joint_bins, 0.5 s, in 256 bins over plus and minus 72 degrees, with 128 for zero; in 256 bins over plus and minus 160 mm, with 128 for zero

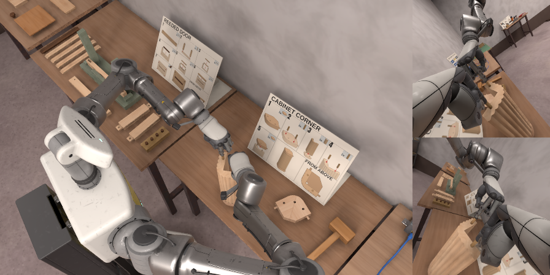R joints 79 70 -105 137 18 -18 60, 471 -69 317, 9 23 -97, 34 91 25, 0, tips 22 48 87, 19 51 134, 7 47 80, -11 44 71. L joints 46 52 -55 138 58 -51 15, 472 16 318, 7 -24 -97, -24 94 -25, 0, tips 22 -47 87, 19 -51 134, 6 -47 80, -11 -43 72. Torso joints 836. Camera 145 -606 1572, 21 48 -85, 83 -55 -10

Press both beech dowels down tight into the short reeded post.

123 126 129 125 126 129 127 0 128 128 128 128 128 128 128 128 128 128 128 128 126 127 126 125 126 130 126 0 128 128 128 128 128 128 128 128 128 128 128 128 127
